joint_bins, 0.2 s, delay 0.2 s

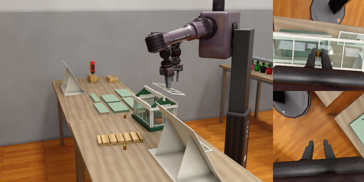R joints 94 45 -121 109 -63 -6 48, 416 -199 212, 0 0 -100, 97 24 0, 26. L joints 67 62 -84 136 -84 -13 34, 286 183 264, -7 -9 -99, -79 62 0, 14. Torso joints 921. Base. Camera -529 1904 732, 50 -83 -26, -86 -52 -1

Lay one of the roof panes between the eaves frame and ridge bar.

128 128 128 128 128 128 128 60 152 84 98 112 128 121 161 0 128 128 128 128
